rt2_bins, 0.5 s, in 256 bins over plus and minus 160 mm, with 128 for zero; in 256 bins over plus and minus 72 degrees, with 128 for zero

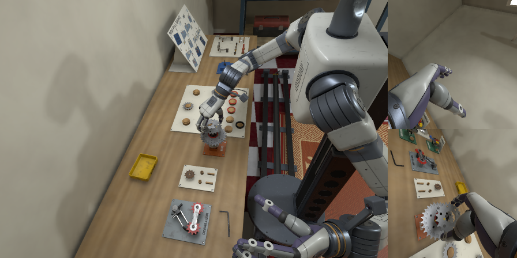R 427 35 141, 3 0 -100, 70 72 2, 82, tips 14 -1 124, 24 96 125, 6 96 125, -10 42 58, -22 41 52. L 257 538 448, 95 -30 14, -24 -91 -35, 96, tips 15 12 123, 21 -106 124, 4 -106 125, -13 -107 122, -28 -104 102. Base. Camera 287 715 890, 21 -64 -74, -97 -21 -9

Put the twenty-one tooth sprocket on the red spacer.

0 124 131 115 128 128 128 76 128 128 128 128 128 128 128 128 128 128 128 128 128 128 128 128 128 128 128 128 128 0 128 128 128 128 128 128 128 128 128 128 128 128 128 128 128 128 128 128
